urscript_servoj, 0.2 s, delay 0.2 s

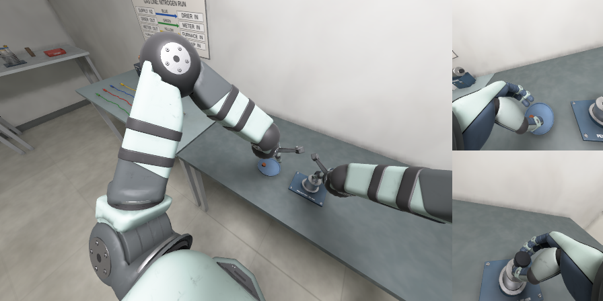R joints 133 -6 26 104 31 14 60, 588 -66 108, 29 39 -87, 78 -62 -1, 27, tips 12 17 105, 21 56 106, 5 57 105, -8 36 47. L joints 140 13 38 118 41 17 45, 539 97 160, 24 -38 -89, -85 -52 0, 31, tips 13 -17 104, 20 -61 105, 5 -61 106, -9 -34 56. Torso joints 729. Camera 119 46 610, 54 39 -75, 58 -81 0
servoj([2.3163, -0.1098, 0.4541, 1.8115, 0.5404, 0.2456, 1.0542]) # right
rq_move(170) # right
set_thumb([0.012, 0.017, 0.105]) # right
set_index([0.021, 0.056, 0.106]) # right
set_middle([0.005, 0.057, 0.105]) # right
set_ring([-0.008, 0.036, 0.047]) # right
servoj([2.4454, 0.2318, 0.6551, 2.0640, 0.7153, 0.2920, 0.7857]) # left
rq_move(157) # left
set_thumb([0.013, -0.017, 0.104]) # left
set_index([0.020, -0.061, 0.105]) # left
set_middle([0.005, -0.061, 0.106]) # left
set_ring([-0.009, -0.034, 0.056]) # left
set_torso([0.729])

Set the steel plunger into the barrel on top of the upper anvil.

servoj([2.3580, -0.0879, 0.4564, 1.8500, 0.5377, 0.2406, 1.0483]) # right
rq_move(141) # right
set_thumb([0.012, 0.016, 0.105]) # right
set_index([0.020, 0.061, 0.106]) # right
set_middle([0.005, 0.061, 0.105]) # right
set_ring([-0.008, 0.035, 0.051]) # right
servoj([2.4467, 0.2318, 0.6555, 2.0659, 0.7161, 0.2924, 0.7871]) # left
rq_move(156) # left
set_thumb([0.012, -0.017, 0.104]) # left
